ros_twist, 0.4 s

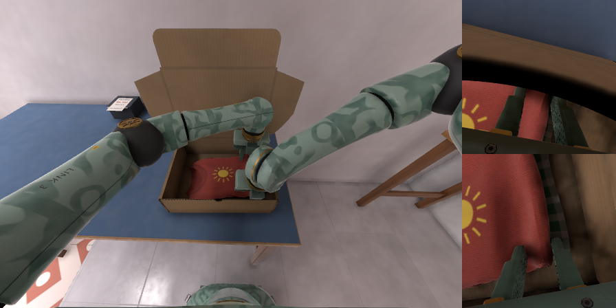R 422 -60 848, 31 7 -95, 0 -100 -7, 30. L 552 -59 847, 8 6 -99, 1 -100 -5, 30. Base. Head 0 49. Camera 177 1 1293, 66 0 -75, 0 -100 0

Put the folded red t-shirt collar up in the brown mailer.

right_twist: {linear: {x: -0.004, y: -0.027, z: 0.053}, angular: {x: -0.02, y: 0.00, z: 0.00}}
right_gripper: {position: 0.030}
left_twist: {linear: {x: -0.003, y: -0.029, z: 0.056}, angular: {x: -0.02, y: 0.00, z: 0.00}}
left_gripper: {position: 0.030}
cmd_vel: {linear: {x: 0.000, y: 0.000}, angular: {z: 0.000}}
head: {pan: 0.00, tilt: 0.00}
